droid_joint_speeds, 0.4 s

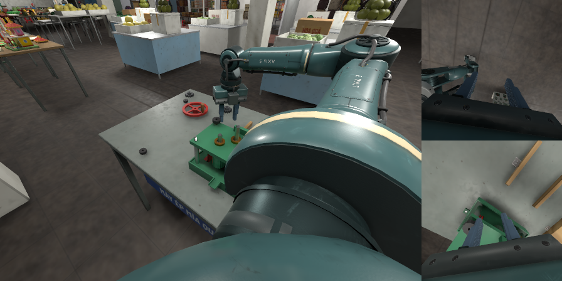R joints 32 103 -37 102 -80 83 -133, 329 -533 966, -1 0 -100, -68 -74 1, 41. L joints 90 88 -60 124 107 -115 -49, 299 381 1077, 0 1 -100, 100 2 0, 60. Torso joints 372. Base. Head -54 41. Camera 78 -69 1308, 44 -61 -66, -81 -58 0

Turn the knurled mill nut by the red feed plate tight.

[0.00, 0.04, 0.01, 0.26, 0.01, -0.04, 0.23, 0.62, 0.00, -0.01, 0.00, 0.00, 0.00, 0.00, 0.00, 0.45, 0.000, 0.000, 0.000, 0.000, 0.00, 0.00]
